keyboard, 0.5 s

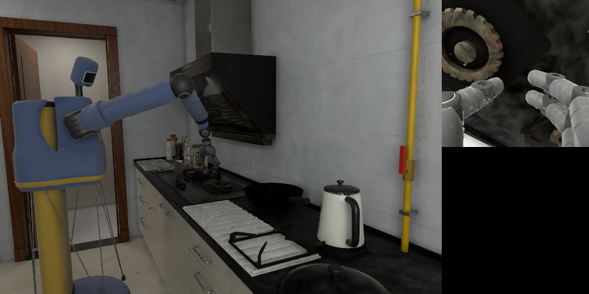R -79 383 1941, 9 98 19, -92 1 40, 32, tips 0 -28 177, 15 26 178, -15 26 178. Base. Camera 496, 0 12 99, 100 2 0

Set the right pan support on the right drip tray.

> d25 s116 k2 j1
